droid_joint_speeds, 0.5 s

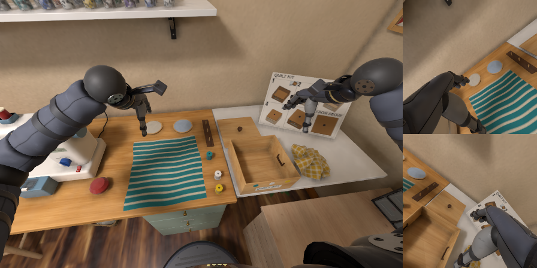R joints 23 69 1 121 66 -89 29, 470 -386 311, -1 1 -100, 100 -1 -1, 96, tips 15 -12 123, 21 106 124, 4 106 125, -13 107 122, -28 104 102. L joints 70 35 -56 116 48 -102 62, 533 125 303, 0 0 -100, -100 0 0, 96, tips 15 12 123, 21 -106 124, 4 -106 125, -13 -107 122, -28 -104 102. Torso joints 697. Base. Head -8 48. Camera 129 -11 657, 66 -9 -74, -14 -99 0

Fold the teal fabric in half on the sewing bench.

[0.27, -0.29, -0.54, 0.03, -0.28, -0.10, 0.36, 0.00, 0.000, 0.000, 0.000, 0.000, 0.000, 0.000, 0.000, 0.000, 0.000, 0.000, 0.000, 0.000, 0.000, 0.000, 0.000, 0.00, 0.00, 0.00, 0.00, 0.00, 0.01, 0.00, 0.00, 0.000, 0.000, 0.000, 0.000, 0.000, 0.000, 0.000, 0.000, 0.000, 0.000, 0.000, 0.000, 0.000, 0.000, 0.000, 0.002, 0.000, 0.000, 0.000, 0.00, 0.00]
